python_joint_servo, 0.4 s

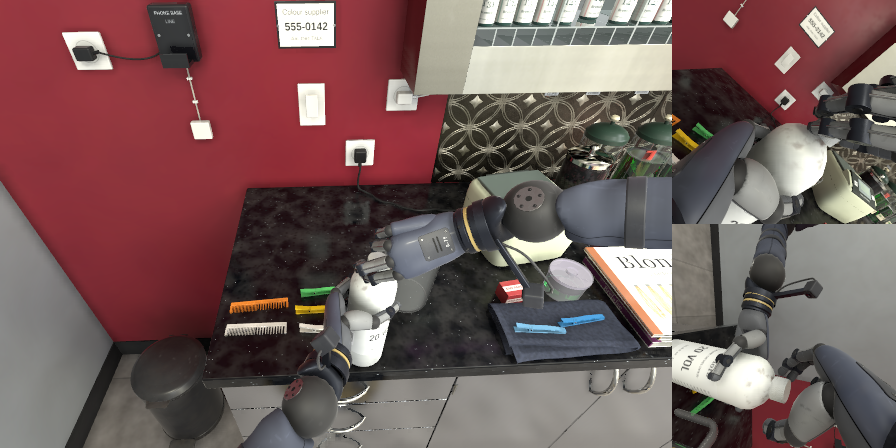R joints 112 51 -127 111 -28 20 53, 528 -98 1164, 65 35 -68, -48 88 0, 57, tips 15 11 125, 24 83 125, 7 82 125, -10 40 66, -21 39 59. L joints 8 4 -43 100 -41 -27 134, 533 -101 1078, 48 -87 -10, -88 -48 0, 60, tips 15 -14 123, 23 -95 127, 4 -84 125, -12 -89 122, -26 -98 105. Torso joints 856. Camera 133 -3 1577, 76 -4 -65, -5 -100 0
right.servo_j([1.947, 0.898, -2.214, 1.935, -0.486, 0.357, 0.929])
right.gripper.move(0.057)
right.move_thumb(0.015, 0.011, 0.125)
right.move_index(0.024, 0.083, 0.125)
right.move_middle(0.007, 0.082, 0.125)
right.move_ring(-0.010, 0.040, 0.066)
right.move_little(-0.021, 0.039, 0.059)
left.servo_j([0.133, 0.064, -0.752, 1.753, -0.723, -0.474, 2.342])
left.gripper.move(0.060)
left.move_thumb(0.015, -0.014, 0.123)
left.move_index(0.023, -0.095, 0.127)
left.move_middle(0.004, -0.084, 0.125)
left.move_ring(-0.012, -0.089, 0.122)
left.move_little(-0.026, -0.098, 0.105)
torso.move(0.856)

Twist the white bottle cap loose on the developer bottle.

right.servo_j([1.944, 0.898, -2.212, 1.931, -0.484, 0.361, 0.926])
right.move_thumb(0.015, 0.012, 0.124)
right.move_index(0.024, 0.084, 0.125)
right.move_middle(0.007, 0.083, 0.125)
right.move_ring(-0.010, 0.041, 0.066)
right.move_little(-0.021, 0.039, 0.060)
left.servo_j([0.120, 0.080, -0.744, 1.761, -0.714, -0.467, 2.343])
left.gripper.move(0.046)
left.move_thumb(0.012, -0.059, 0.108)
left.move_index(0.021, -0.075, 0.129)
left.move_middle(0.005, -0.071, 0.122)
left.move_ring(-0.012, -0.088, 0.122)
left.move_little(-0.025, -0.093, 0.108)
